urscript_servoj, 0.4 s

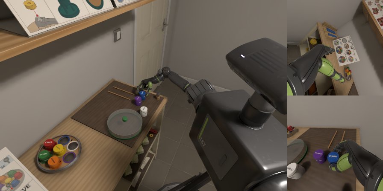R joints -38 34 72 78 98 -73 -13, 185 -636 52, 45 53 -72, 77 -64 1, 43, tips 15 18 125, 24 76 125, 6 76 125, -10 40 66, -21 39 59. L joints -1 28 45 134 79 -79 81, 391 305 300, 45 -89 -9, -84 -45 30, 96, tips 15 12 123, 21 -106 124, 4 -106 125, -13 -107 122, -28 -104 102. Torso joints 472. Base. Camera 404 241 795, -19 -74 -64, -98 21 4
servoj([-0.6647, 0.5960, 1.2579, 1.3682, 1.7078, -1.2788, -0.2341]) # right
rq_move(141) # right
set_thumb([0.015, 0.018, 0.125]) # right
set_index([0.024, 0.076, 0.125]) # right
set_middle([0.006, 0.076, 0.125]) # right
set_ring([-0.010, 0.040, 0.066]) # right
set_little([-0.021, 0.039, 0.059]) # right
servoj([-0.0202, 0.4918, 0.7823, 2.3433, 1.3789, -1.3834, 1.4083]) # left
rq_move(0) # left
set_thumb([0.015, 0.012, 0.123]) # left
set_index([0.021, -0.106, 0.124]) # left
set_middle([0.004, -0.106, 0.125]) # left
set_ring([-0.013, -0.107, 0.122]) # left
set_little([-0.028, -0.104, 0.102]) # left
set_torso([0.472])
set_base([0.000, 0.000, 0.0000])

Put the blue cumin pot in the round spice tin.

rq_move(187) # right
set_thumb([0.016, 0.035, 0.122]) # right
set_index([0.023, 0.069, 0.125]) # right
set_middle([0.006, 0.067, 0.123]) # right
set_ring([-0.010, 0.040, 0.063]) # right
set_little([-0.020, 0.039, 0.056]) # right
set_base([0.000, 0.000, -0.0004])
